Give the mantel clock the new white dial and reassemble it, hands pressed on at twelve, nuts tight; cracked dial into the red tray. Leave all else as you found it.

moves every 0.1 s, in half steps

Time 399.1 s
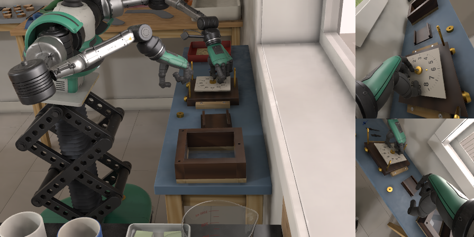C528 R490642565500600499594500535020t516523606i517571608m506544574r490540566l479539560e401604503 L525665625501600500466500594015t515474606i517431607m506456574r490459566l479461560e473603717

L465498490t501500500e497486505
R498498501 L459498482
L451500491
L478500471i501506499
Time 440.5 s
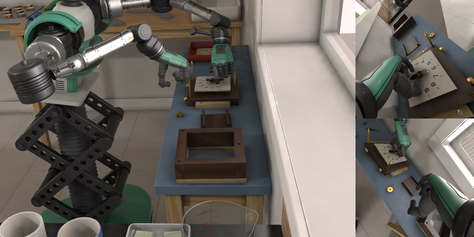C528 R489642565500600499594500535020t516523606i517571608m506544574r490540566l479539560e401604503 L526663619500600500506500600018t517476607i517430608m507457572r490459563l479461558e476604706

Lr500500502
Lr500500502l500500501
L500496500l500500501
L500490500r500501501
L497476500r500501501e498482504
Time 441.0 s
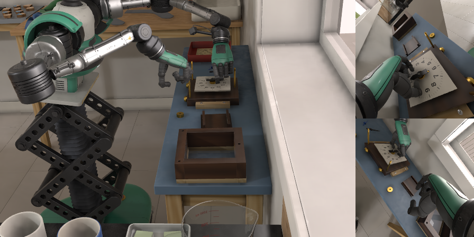C528 R489642565500600499594500535020t516523606i517571608m506544574r490540566l479539560e401604503 L526662619500600500506500600018t517477606i517430608m507457574r490459565l479461559e476604706

L493466501
L491466502
L490472501500494500500
L493484501502460499500
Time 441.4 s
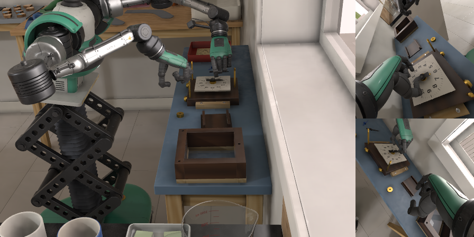C528 R489642565500600499594500535020t516523606i517571608m506544574r490540566l479539560e401604503 L524655619500600500505500600018t517477606i517430608m507457574r490460566l479461559e476600708

L496494501502426499500e482442531
L498498501499416498500e477416519
L500498500497422500500
L499498498497432500500e482418479
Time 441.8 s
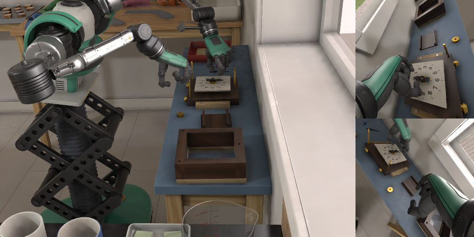C528 R489642565500600499594500535020t516523606i517571608m506544574r490540566l479539560e401604503 L524655620501600500453500588018t517477606i517430608m507457574r490460566l479461559e472585712

L500498500498458501500
hold
hold
hold
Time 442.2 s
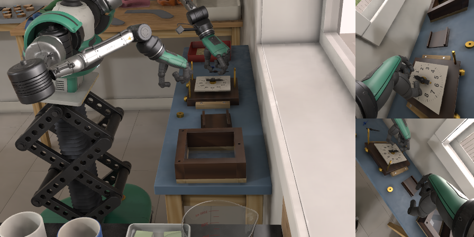C528 R489642565500600499594500535020t516523606i517571608m506544574r490540566l479539560e401604503 L524655620500600499437501578018t517477606i517430608m507457574r490460566l479461559e470579709

L499500498500470500500
L499500498502442499500e496468470
L499496498502426499500e502488475
L499498498500412500500
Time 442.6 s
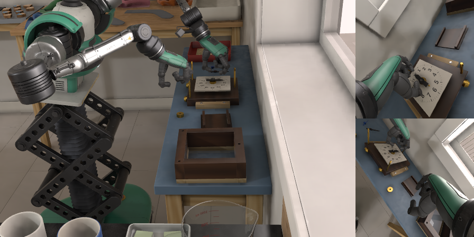C528 R489642565500600499594500535020t516523606i517571608m506544574r490540566l479539560e401604503 L524655620500600500415500553018t517477606i517430608m507457574r490460566l479461559e470575705

L498502501499414498500
L491520505502448499500
L486532509
L488530507
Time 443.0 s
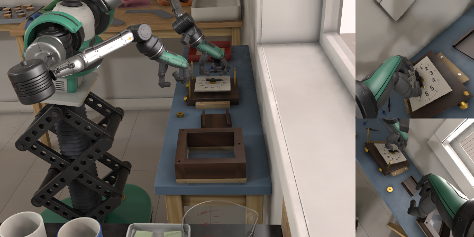C528 R489642565500600499594500535020t516523606i517571608m506544574r490540566l479539560e401604503 L522659620500600500401500516018t517477606i517430608m507457574r490460566l479461559e472575699

L494522505500500500500
L497514500e501498492
L499510498e501498492
L499506498
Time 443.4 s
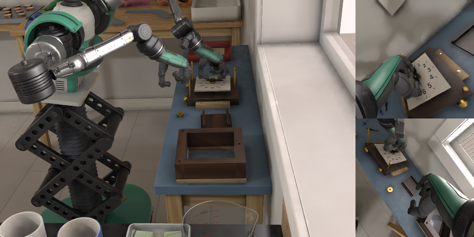C528 R489642565500600499594500535020t516523606i517571608m506544574r490540566l479539560e401604503 L522662621501600500401501516018t517477606i517430608m507457574r490460566l479461559e472575698

L498506501500496500500
L498506501500488500500
L500506500501484502500i499499500
L500508500t500500501
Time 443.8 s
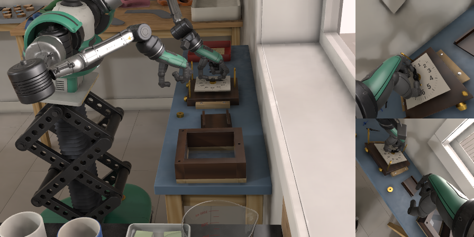C528 R489642565500600499594500535020t516523606i517571608m506544574r490540566l479539560e401604503 L522662621501600500400501509018t517477606i517430607m507457574r490460566l479461559e472576696

L498512501
L498516501
L498520501t500500501
L498522501i499499502
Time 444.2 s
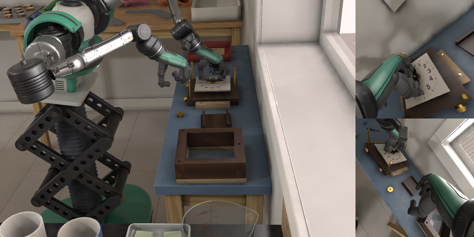C528 R489642565500600499594500535020t516523606i517571608m506544574r490540566l479539560e401604503 L522662621501600500400501508018t517476606i517430606m507457574r490460566l479461559e473576696

L498526501
L501530502t500501502
L501532502
Li499499503
